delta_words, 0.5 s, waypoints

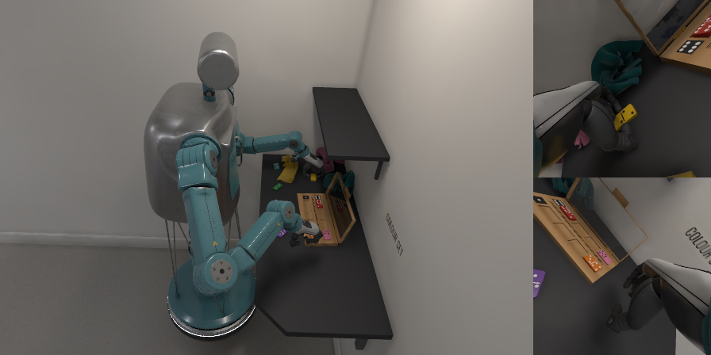R 157 888 761, 0 100 0, 97 0 23, 23, tips 16 21 106, 16 73 108, 6 44 74. L 248 963 1241, 0 100 0, -100 0 9, 15, tips 17 -26 106, 17 -68 108, 6 -44 74. Base. Camera 961, 2 61 79, 100 -3 0

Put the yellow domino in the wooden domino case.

R open 1t500500500i500500500m500500500 L right 0 close 5t500497499i501506499m500500499 B500500500
